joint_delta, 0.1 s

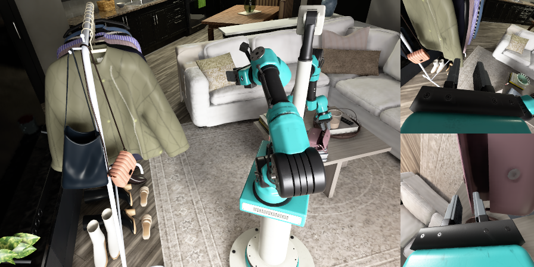R joints 99 44 108 -49 30 49, -198 -725 232, -39 27 -88, 89 -14 -43, 26. L joints -66 -35 125 120 -51 50, 209 135 941, 87 -41 -27, -42 -91 -1, 29. Camera -84 1087 1360, 35 -75 -56, -92 -38 -7

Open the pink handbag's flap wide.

R509520499467486528500
